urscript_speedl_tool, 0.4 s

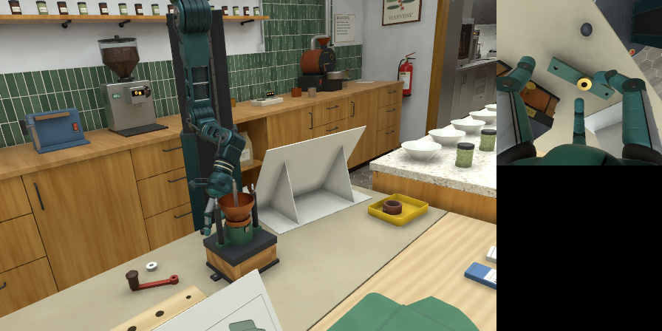R -111 480 914, 0 100 0, 59 0 81, 84, tips 0 -81 152, 31 18 152, -30 18 152. Base. Camera 1334, -3 32 95, 100 8 0

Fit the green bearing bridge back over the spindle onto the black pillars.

speedl(in_tool([-0.001, -0.001, 0.054, -0.01, 0.01, 0.03]), a=5)
rq_move(110)
set_thumb([0.000, 0.000, 0.000])
set_index([0.000, 0.000, 0.000])
set_middle([0.000, 0.000, 0.000])
set_base([0.000, 0.000, 0.000])
